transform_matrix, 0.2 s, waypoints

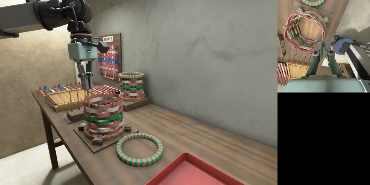R 553 -425 216, 1 -2 -100, -95 -31 -1, 5. Base. Camera 364 -893 327, 65 71 -28, 74 -67 0
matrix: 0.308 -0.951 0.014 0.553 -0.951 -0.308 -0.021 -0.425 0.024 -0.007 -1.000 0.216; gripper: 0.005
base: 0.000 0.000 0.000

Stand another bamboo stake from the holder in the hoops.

matrix: 0.308 -0.951 0.011 0.553 -0.951 -0.308 -0.019 -0.425 0.022 -0.005 -1.000 0.182; gripper: 0.000
